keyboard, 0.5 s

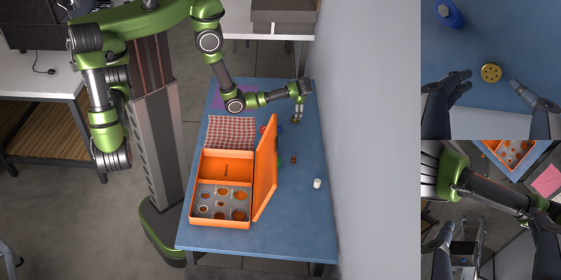R -391 673 909, 0 100 0, 61 0 -79, 126, tips 0 -75 146, 12 74 147, -12 74 147. L 407 1270 1480, 0 100 0, 4 0 100, 65, tips 0 42 145, 12 -40 147, -12 -40 147. Base. Camera 1334, -3 70 71, 100 5 0

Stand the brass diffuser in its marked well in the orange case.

L> f30 x16 thumb 0 -9 0 index 0 9 0 middle 0 9 0
